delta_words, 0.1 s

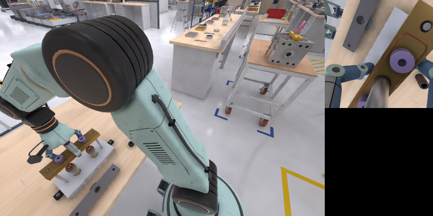R -336 468 224, 17 98 -10, -85 19 49, 65, tips 0 -17 141, 39 35 145, -39 35 145. Base. Head -66 45. Camera 1467, 0 70 71, 100 0 0

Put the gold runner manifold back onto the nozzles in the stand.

R left 1 up 2 away 1 tipnear 1 tipright 1 close 15t500531475i497476498m503476498 B500500500
